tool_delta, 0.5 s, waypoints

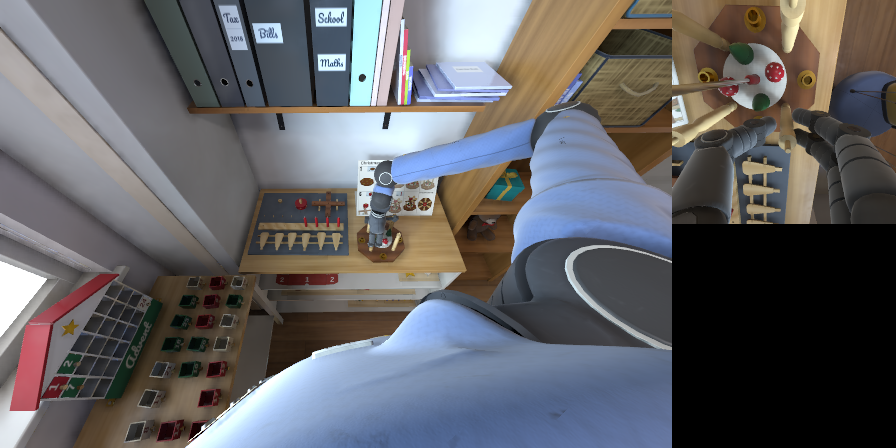R 166 858 556, 1 100 0, -2 0 -100, 19, tips 0 -22 177, 15 20 178, -15 20 178. Base. Head -23 53. Camera 980, 0 80 60, 100 0 0

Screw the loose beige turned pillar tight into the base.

R497501500501500388501t500500500i500499500m500499500 B500500500 E501500
